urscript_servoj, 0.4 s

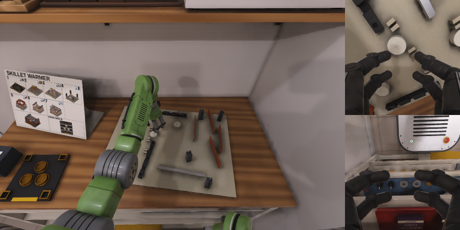R joints -5 -46 2 131 147 105 62, 173 -191 767, 0 0 -100, 0 100 0, 34, tips 19 -25 130, 18 25 131, -18 25 131, -18 -25 130. L joints -11 19 50 39 133 133 7, 606 89 950, 4 -3 -100, 71 70 0, 35, tips 18 25 147, 18 -26 147, -18 -25 146, -18 26 146. Torso joints 748. Base. Head 0 49. Camera 110 0 1592, 66 0 -75, 0 -100 0
servoj([-0.0856, -0.8002, 0.0279, 2.2895, 2.5623, 1.8286, 1.0798]) # right
rq_move(187) # right
set_thumb([0.019, -0.025, 0.130]) # right
set_index([0.018, 0.025, 0.131]) # right
set_middle([-0.018, 0.025, 0.131]) # right
set_ring([-0.018, -0.025, 0.130]) # right
servoj([-0.1916, 0.3230, 0.8668, 0.6833, 2.3173, 2.3127, 0.1296]) # left
rq_move(184) # left
set_thumb([0.018, 0.025, 0.147]) # left
set_index([0.018, -0.026, 0.147]) # left
set_middle([-0.018, -0.025, 0.146]) # left
set_ring([-0.018, 0.026, 0.146]) # left
set_torso([0.748])
set_base([0.000, 0.000, 0.0000])
set_head([-0.0006, 0.8509])

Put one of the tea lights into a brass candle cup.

servoj([-0.0843, -0.8011, 0.0277, 2.2902, 2.5635, 1.8277, 1.0789]) # right
servoj([-0.3386, 0.7084, 0.5325, 0.4936, 2.4154, 2.1320, 0.1916]) # left
set_middle([-0.018, -0.026, 0.146]) # left
set_base([0.000, 0.000, -0.0001])
set_head([-0.0031, 0.8510])
